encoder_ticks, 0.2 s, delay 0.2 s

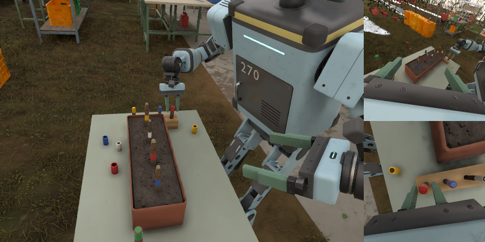R joints -12 48 7 133 -121 83 -49, 257 -316 98, 8 32 -94, 97 -26 -1, 36. L joints 23 52 24 121 -66 79 -37, 397 305 419, 36 -87 -35, -92 -38 1, 110. Torso joints 472. Base. Camera 701 493 706, -43 -69 -59, -88 47 9
1915,2593,2127,3562,675,2995,1495,36,2313,2634,2316,3425,1299,2944,1627,110,472,0,0,2048

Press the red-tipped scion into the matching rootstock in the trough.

1935,2573,2079,3528,641,2975,1484,36,2311,2633,2315,3424,1298,2944,1626,110,472,0,0,2048
